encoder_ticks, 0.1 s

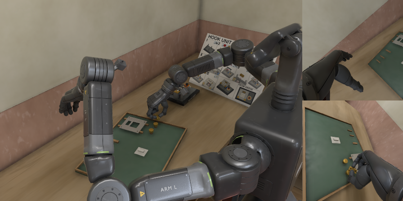R joints 99 37 -106 95 97 -41 -5, 511 -64 69, -1 0 -100, 49 87 0, 3, tips 18 33 107, 18 57 108, 6 45 63, -10 43 56, -22 41 51. L joints 89 57 -41 101 71 -105 33, 480 334 325, 0 0 -100, -100 0 0, 96, tips 15 12 123, 21 -106 124, 4 -106 125, -13 -107 122, -28 -104 102. Torso joints 287. Base. Camera -126 750 845, 53 -65 -55, -78 -63 -1
3169,2465,845,3131,3153,1587,1991,3,18,33,107,18,57,108,6,45,63,-10,43,56,-22,41,51,3055,2696,1576,3202,2858,848,2420,96,15,12,123,21,-106,124,4,-106,125,-13,-107,122,-28,-104,102,287,0,0,2048

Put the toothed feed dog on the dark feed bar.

3198,2523,809,3135,3117,1600,2078,0,18,38,105,19,52,105,6,45,63,-11,42,56,-21,41,51,3053,2697,1576,3203,2858,850,2420,96,15,12,123,21,-106,124,4,-106,125,-13,-107,122,-28,-104,102,287,0,0,2048
